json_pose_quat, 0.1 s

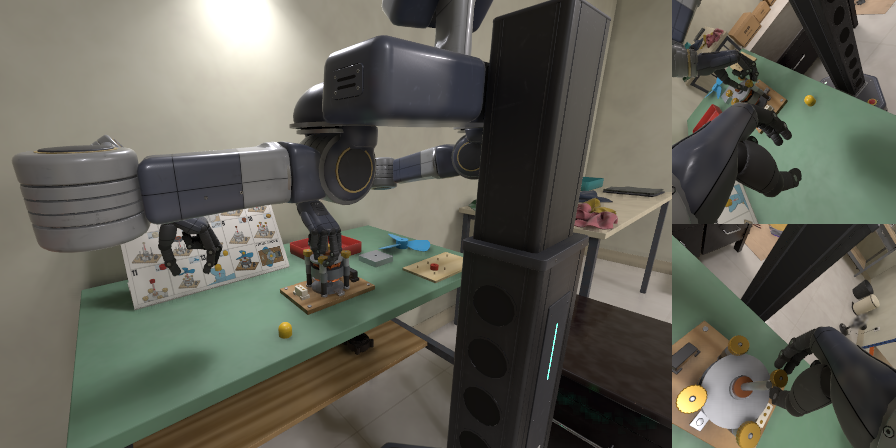R 282 102 114, 10 7 -99, -99 -10 -11, 24, tips 14 27 124, 24 66 125, 6 66 125, -10 40 66, -22 40 59. L 320 385 152, 1 0 -100, 35 94 0, 40, tips 15 -19 124, 24 -74 125, 7 -74 125, -10 -40 66, -22 -39 59. Base. Camera -312 503 388, 78 -58 -26, -60 -80 -2
{"right": {"position": [0.282, 0.102, 0.114], "rotation": [0.058, -0.740, 0.669, -0.014], "gripper": 0.024, "thumb": [0.014, 0.027, 0.124], "index": [0.024, 0.066, 0.125], "middle": [0.006, 0.066, 0.125], "ring": [-0.010, 0.040, 0.066], "little": [-0.022, 0.040, 0.059]}, "left": {"position": [0.320, 0.385, 0.152], "rotation": [0.003, 0.178, 0.984, 0.001], "gripper": 0.040, "thumb": [0.015, -0.019, 0.124], "index": [0.024, -0.074, 0.125], "middle": [0.007, -0.074, 0.125], "ring": [-0.010, -0.040, 0.066], "little": [-0.022, -0.039, 0.059]}, "base": [0.000, 0.000, 0.000]}

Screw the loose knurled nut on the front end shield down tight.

{"right": {"rotation": [0.057, -0.739, 0.671, -0.015], "gripper": 0.016, "thumb": [0.015, 0.032, 0.124], "index": [0.024, 0.062, 0.125], "middle": [0.007, 0.062, 0.125], "ring": [-0.010, 0.040, 0.065], "little": [-0.021, 0.039, 0.060]}, "left": {"position": [0.320, 0.386, 0.152], "index": [0.024, -0.075, 0.125], "middle": [0.007, -0.075, 0.125]}}
